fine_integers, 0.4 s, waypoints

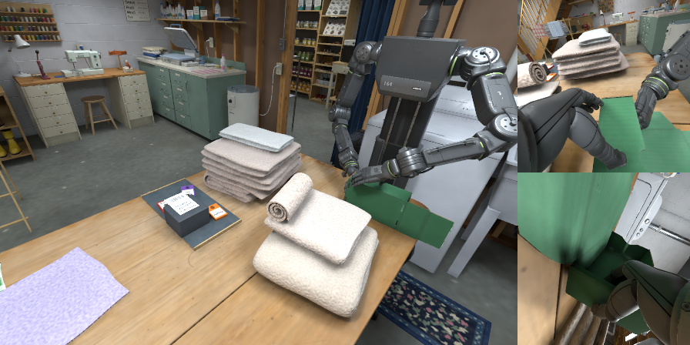R 444 13 58, 94 6 -35, -7 100 -2, 24, tips 13 22 104, 17 57 105, 3 60 105, -10 58 102, -23 57 92. L 454 69 144, -46 -17 -87, -44 90 5, 81, tips 13 8 102, 17 -87 104, 3 -90 105, -10 -90 103, -24 -88 85. Base. Camera 1342 330 654, -63 -59 -51, -70 71 3
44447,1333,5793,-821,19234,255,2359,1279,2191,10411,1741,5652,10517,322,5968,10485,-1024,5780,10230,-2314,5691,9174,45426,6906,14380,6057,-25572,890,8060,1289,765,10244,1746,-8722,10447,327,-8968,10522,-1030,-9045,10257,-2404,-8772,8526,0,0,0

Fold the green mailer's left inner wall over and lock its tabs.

44617,1342,5675,-795,19238,273,2343,1273,2295,10414,1845,5698,10527,319,5919,10487,-1020,5667,10218,-2313,5514,9175,45221,7073,13545,6102,-25533,571,6886,1093,571,10263,1356,-7476,10693,335,-9005,10515,-1027,-9042,10260,-2405,-8776,8523,-2,1,2
